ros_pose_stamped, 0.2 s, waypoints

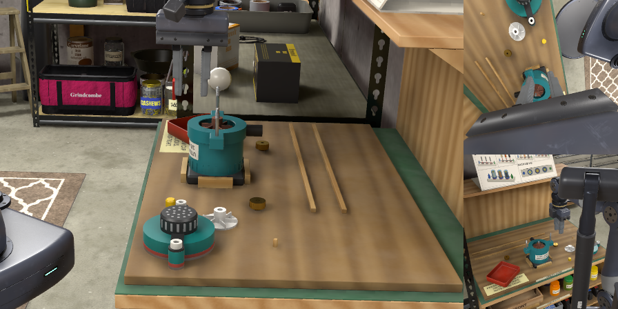R 365 234 201, 0 -1 -100, -84 -55 1, 30. Camera 1040 -715 525, -50 79 -35, 84 54 3
pose: {position: {x: 0.3645, y: 0.2338, z: 0.2007}, orientation: {x: 0.880, y: -0.475, z: 0.001, w: 0.004}}
gripper: {position: 0.0298}

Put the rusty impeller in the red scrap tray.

pose: {position: {x: 0.3591, y: 0.2824, z: 0.2012}, orientation: {x: 0.880, y: -0.475, z: 0.000, w: 0.002}}
